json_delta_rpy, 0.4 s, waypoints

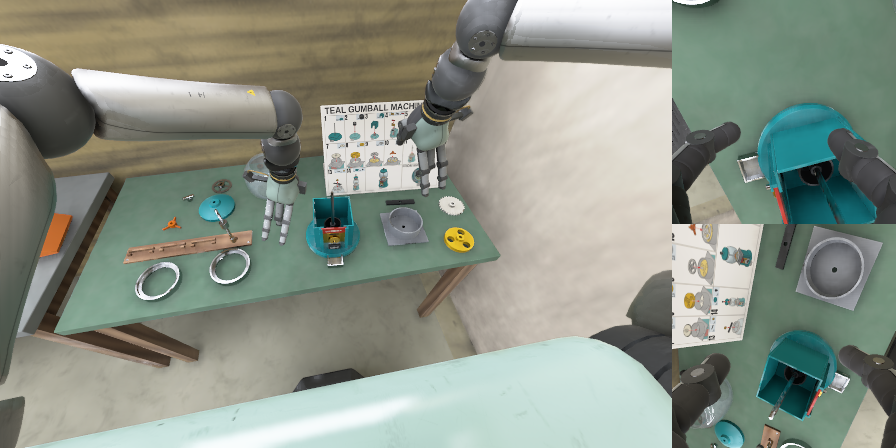R 586 -281 339, 35 -2 -94, -91 -27 -33, 78, tips 0 -49 145, 23 102 129, 0 47 147, -23 102 129. L 590 44 199, 16 10 -98, 92 -38 11, 63, tips 0 41 145, 23 -101 130, 0 -39 147, -23 -102 130. Base. Camera 122 -16 727, 60 -10 -80, -17 -99 0

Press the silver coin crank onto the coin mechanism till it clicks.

{"right": {"position": {"x": 2.4, "y": 1.9, "z": -0.7}, "rotation": {"roll": -0.1, "pitch": 0.1, "yaw": 0.0}, "thumb": {"thumb_x": 0.0, "thumb_y": 0.2, "thumb_z": -0.1}, "index": {"index_x": 0.0, "index_y": 0.0, "index_z": -0.3}, "middle": {"middle_x": 0.0, "middle_y": 0.3, "middle_z": 0.0}, "ring": {"ring_x": 0.0, "ring_y": 0.0, "ring_z": -0.3}}, "left": {"position": {"x": 2.3, "y": 1.5, "z": -1.3}, "rotation": {"roll": -0.1, "pitch": 0.2, "yaw": 0.0}, "thumb": {"thumb_x": 0.0, "thumb_y": 0.2, "thumb_z": 0.1}, "index": {"index_x": 0.0, "index_y": -1.9, "index_z": -1.3}, "middle": {"middle_x": 0.0, "middle_y": 0.1, "middle_z": 0.1}, "ring": {"ring_x": 0.0, "ring_y": -1.7, "ring_z": -0.9}}, "base": {"forward": 78.8, "left": 30.9, "turn_left": 0.1}}
